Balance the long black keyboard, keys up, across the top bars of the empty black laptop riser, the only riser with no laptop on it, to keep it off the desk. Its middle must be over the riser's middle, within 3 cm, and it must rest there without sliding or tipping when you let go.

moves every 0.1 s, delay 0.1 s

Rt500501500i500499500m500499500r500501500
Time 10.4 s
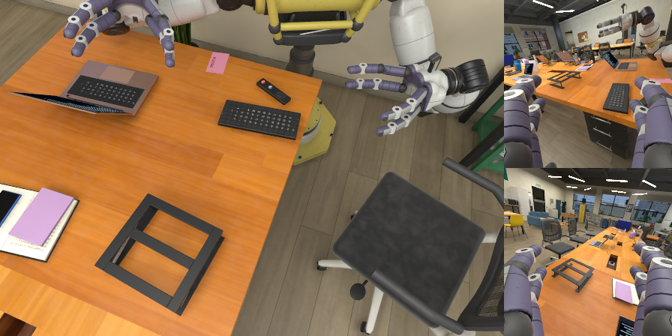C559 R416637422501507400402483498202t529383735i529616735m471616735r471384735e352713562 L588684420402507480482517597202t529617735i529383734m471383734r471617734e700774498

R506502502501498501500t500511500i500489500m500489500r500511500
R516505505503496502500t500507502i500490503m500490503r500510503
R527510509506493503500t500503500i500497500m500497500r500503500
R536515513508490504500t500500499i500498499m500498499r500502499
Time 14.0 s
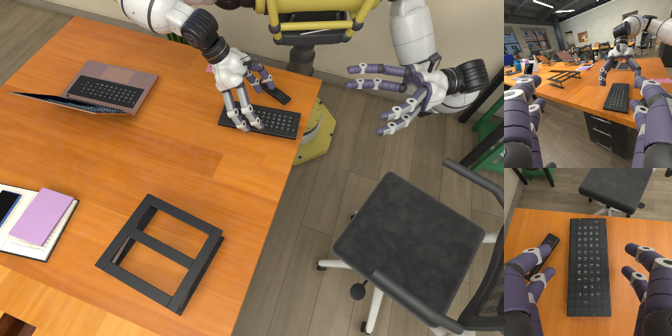C559 R506722446553584487476500403162t529406735i529594735m471594735r471406735e366640527 L588684420402507480482517597202t529617735i529383734m471383734r471617734e700774498

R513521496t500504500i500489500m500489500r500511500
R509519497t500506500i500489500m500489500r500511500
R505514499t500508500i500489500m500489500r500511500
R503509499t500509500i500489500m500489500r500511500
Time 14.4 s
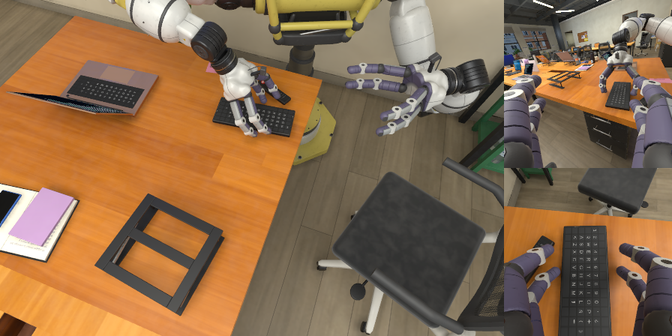C559 R511731445553584488476501403142t529413735i529581735m471581735r471418735e371637520 L588684420402507480482517597202t529617735i529383734m471383734r471617734e700774498

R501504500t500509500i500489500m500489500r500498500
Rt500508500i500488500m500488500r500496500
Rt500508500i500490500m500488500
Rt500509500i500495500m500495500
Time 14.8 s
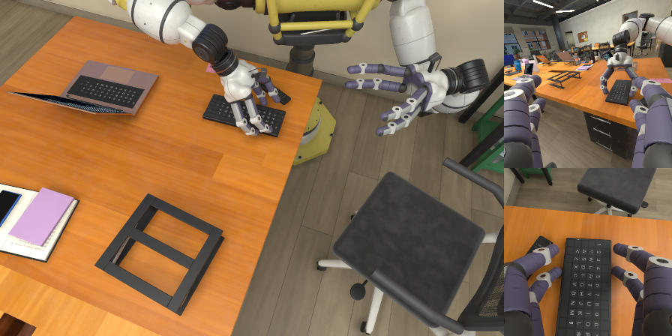C559 R511732444553584487476500403117t529424735i529567735m471570735r471421735e371637519 L588684420402507480482517597202t529617735i529383734m471383734r471617734e700774498

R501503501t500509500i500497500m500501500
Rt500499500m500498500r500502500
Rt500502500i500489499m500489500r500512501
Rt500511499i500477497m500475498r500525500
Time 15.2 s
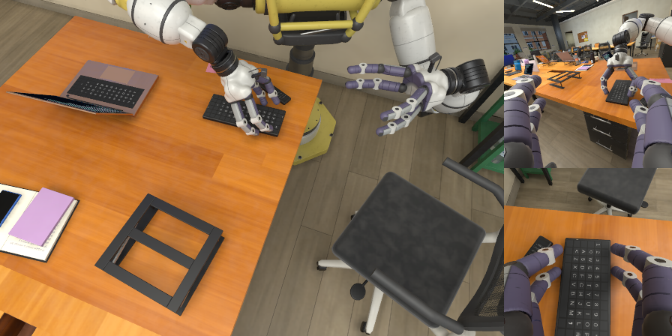C559 R511732444553584487476500403106t529431735i529562735m471569734r471420734e371637519 L588684420402507480482517597202t529617735i529383734m471383734r471617734e700774498

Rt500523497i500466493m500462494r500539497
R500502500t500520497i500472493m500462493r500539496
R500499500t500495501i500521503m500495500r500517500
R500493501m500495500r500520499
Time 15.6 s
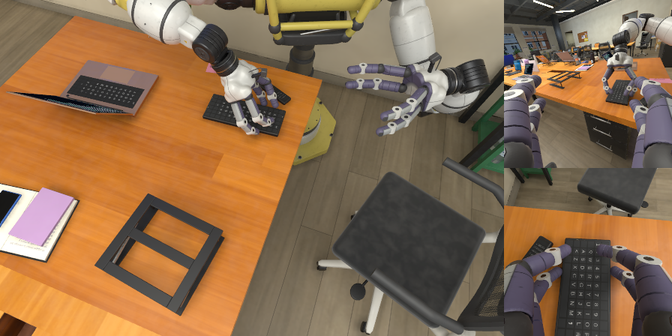C559 R511732444553584487476500403051t529452732i529529728m471566734r471423735e371637519 L588684420402507480482517597202t529617735i529383734m471383734r471617734e700774498

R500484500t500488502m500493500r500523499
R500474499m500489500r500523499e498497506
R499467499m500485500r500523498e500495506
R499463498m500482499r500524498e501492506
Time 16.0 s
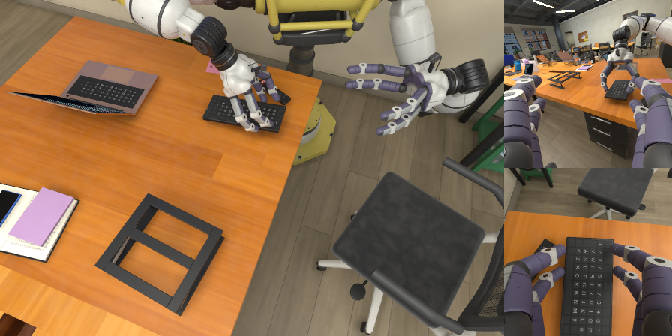C559 R511724444553584486476500403097t529439734i529561735m471573735r471429735e370636521 L588684420402507480482517597202t529617735i529383734m471383734r471617734e700774498

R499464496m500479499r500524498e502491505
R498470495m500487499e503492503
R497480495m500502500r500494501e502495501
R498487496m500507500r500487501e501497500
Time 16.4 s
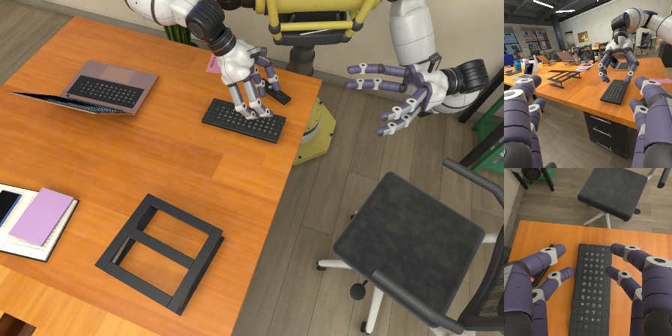C559 R510709443553584487476500403098t529439734i529562735m471555734r471452733e371633524 L588684420402507480482517597202t529617735i529383734m471383734r471617734e700774498

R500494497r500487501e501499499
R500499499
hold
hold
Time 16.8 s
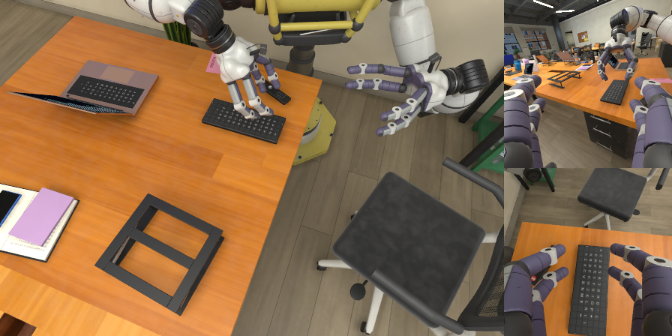C559 R510707442553584487476500403098t529438735i529562735m471561734r471439734e371632524 L588684420402507480482517597202t529617735i529383734m471383734r471617734e700774498

R490502502500502500500t500493500i500507500m500507500r500493500
R478505504500503500500t500481500i500519500m500519500r500481500
R466507507500504500500t500470500i500529500m500530500r500470500
R460510508500505500500t500469500i500535500m500535500r500465500
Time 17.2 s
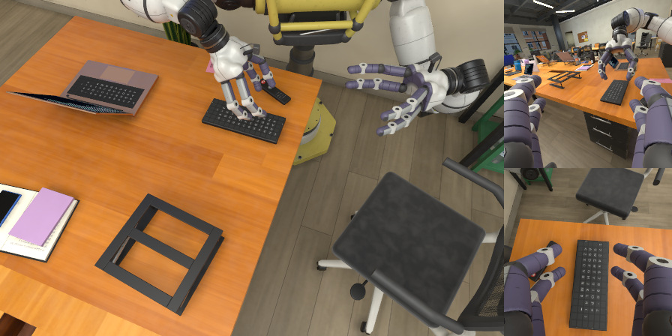C559 R503708443553584485473500404124t529425735i529574735m471573735r471426735e368635528 L588684420402507480482517597202t529617735i529383734m471383734r471617734e700774498

R461514508500505500500t500477500i500526500m500526500r500474500
R466519506500505501500t500487500i500514499
R481518502t500493500
R494515501501501502500
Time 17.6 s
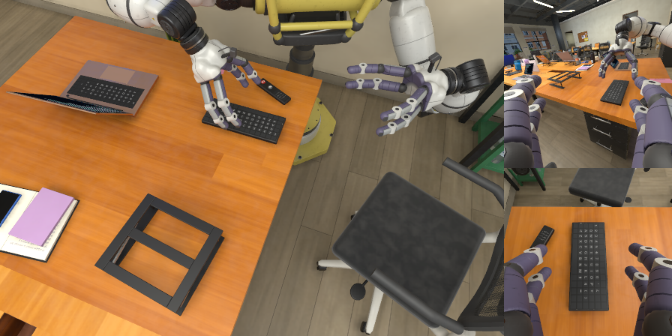C559 R488715446552583480466499406183t529396735i529605735m471605735r471395735e357653541 L588684420402507480481517597202t529617735i529383734m471383734r471617734e701774498

R500509500t500500499
Rt500501500
hold
hold
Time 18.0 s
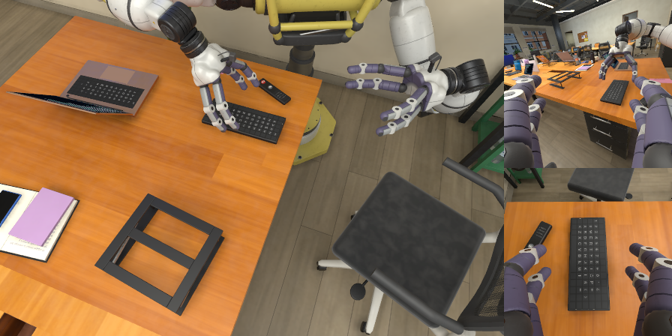C559 R487718446551584481466500406185t529395735i529605735m471605735r471395735e357655541 L588684420402507480482517597202t529617735i529383734m471383734r471617734e700774498

R505506498t500506500i500494500m500494500r500505500e502498494
R510512496t500512500i500488500m500488500r500511500
R514519494i500488500m500489500r500511500
R515522494t500507500i500488500m500489500r500511500
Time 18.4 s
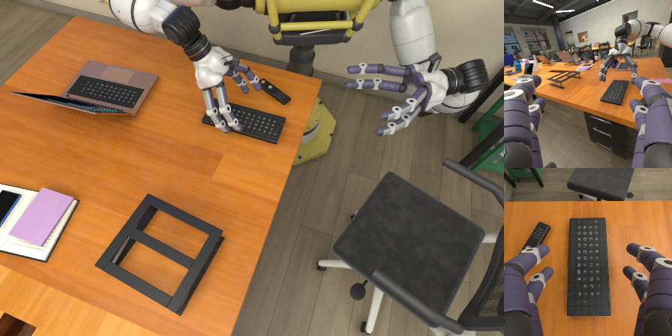C559 R490722445551584481466500406167t529404735i529596735m471596735r471403735e358653538 L588684420402507480482517597202t529617735i529383734m471383734r471617734e700774498

R513522495t500504500i500488500m500488500r500511500
R510519497t500504500i500488500m500488500r500511500
R506514498t500506500i500488500m500488500r500511500
R503509499t500508500i500488500m500488500r500511500
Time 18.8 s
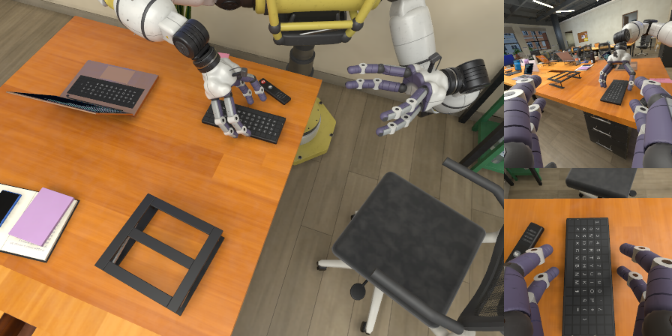C559 R496731443550584482466500406146t529410735i529582734m471582735r471416735e361648532 L588684420402507480482517597202t529617735i529383734m471383734r471617734e700774498

R501505500t500509500i500488500m500488500r500511500
Rt500509500i500488500m500488500r500512500
Rt500509500i500489500m500488500r500512500
Rt500509500i500495500m500500501r500512500
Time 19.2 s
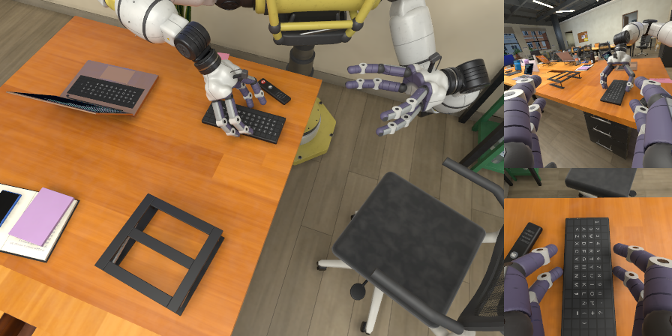C559 R496732443551584481465500406120t529421735i529567734m471573734r471425734e362648531 L588684420402507480482517597202t529617735i529383734m471383734r471617734e700774498

Rt500509500i500496500m500501500r500500501
Rt500509500r500499500
Rt500499500i500499500m500498500r500502500
Rt500502500i500491499m500489500r500511500
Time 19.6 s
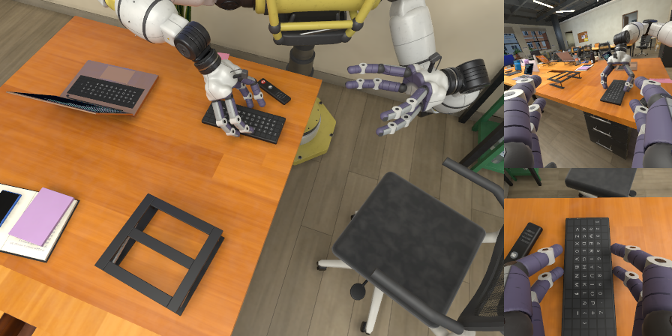C559 R496732443551584481465500406104t529433735i529562734m471573734r471426734e362648531 L588684420402507480482517597202t529617735i529383734m471383734r471617734e700774498

Rt500511499i500478497m500476499r500525499
R500502500t500522497i500467494m500463496r500538496
R500499500t500520497i500472494m500461495r500540495
R500494500t500495501i500520503m500490500r500511500
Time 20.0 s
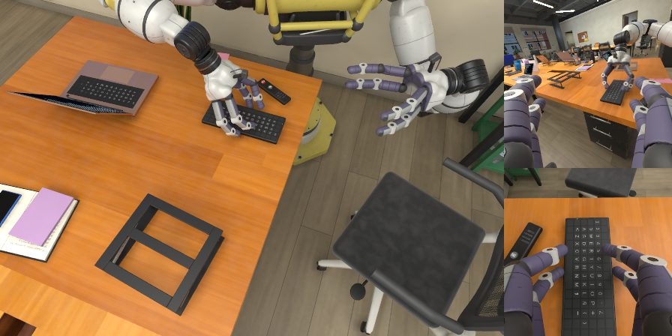C559 R496732443551584481465500406063t529448733i529536730m471571734r471428735e362648531 L588684420402507480482517597202t529617735i529383734m471383734r471617734e700774498

R500485500m500488500r500513500
R500475500m500486500r500515500
R499467499m500484499r500517499e501494503
R499462497m500482499r500519499
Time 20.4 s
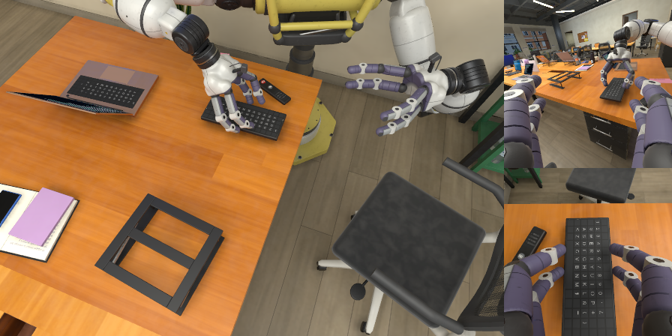C559 R496725443551584481465500406096t529439735i529560735m471572735r471428735e361647533 L588684420402507480482517597202t529617735i529383734m471383734r471617734e700774498

R498463496m500479499r500521499
R499469495m500478498r500523498
R498477494m500476498r500524498
R498484495m500474498r500526498
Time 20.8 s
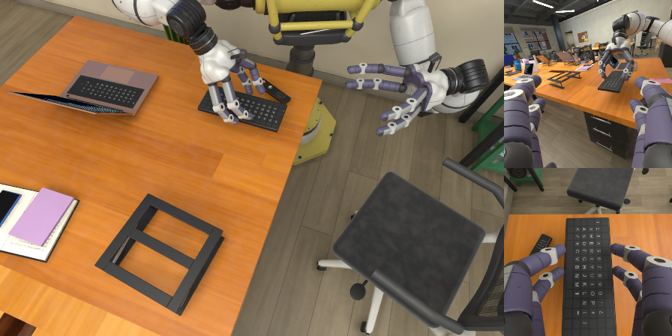C559 R495710441551584481465500406098t529438735i529562735m471572735r471428735e363643534 L588684420402507480482517597202t529617735i529383734m471383734r471617734e700774498

R499492498m500472497r500528497
Rm500470497r500530497
Rm500468496r500531496
Rm500466496r500533496
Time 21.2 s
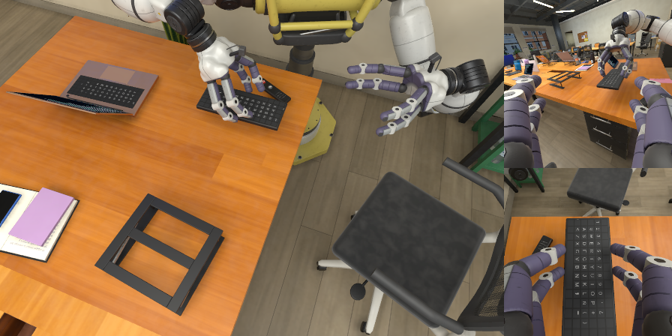C559 R495707440551584481466500406098t529438735i529562735m471572735r471429735e363641534 L588684420402507480482517597202t529617735i529383734m471383734r471617734e700774498

Rm500465496r500535495
Rm500463495r500536495
R499499499m500461495r500538494
R496498492500503500500m500459494r500540494
R492497483500506500500m500458493r500541493
R487495472500509500500m500456493r500543493
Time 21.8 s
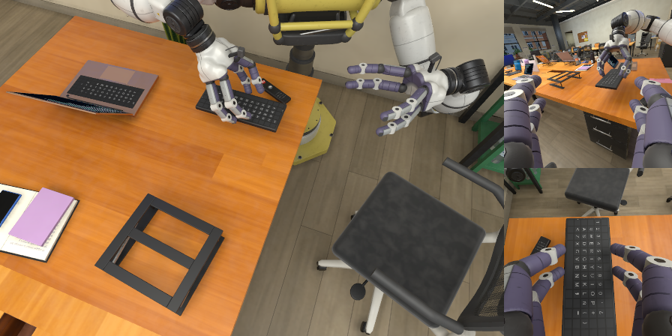C559 R494707438551584480463500407098t529438735i529562735m471572735r471429735e363641534 L588684420402507480482517597202t529617735i529383734m471383734r471617734e700774498

R482494461499513500500m500454492r500544492e504494496
R480494456498517500500m500453492r500546492e505492496
R479495456498519500500m500451491r500548491e507488496
R480494457498519500500m500450491r500549491e509485495
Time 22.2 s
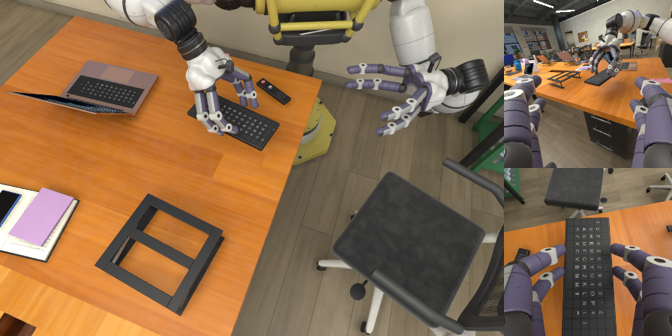C559 R486705420546583469444500417098t529438735i529562735m471571735r471429735e365639532 L588684420402507480482517597202t529617735i529383734m471383734r471617734e700774498

R480494457498519501500m500448490r500551490
R481496460498519501500m500446489r500552489
R481495460497519501500m500445489r500554489
R480496461497519501500m500444488r500555488
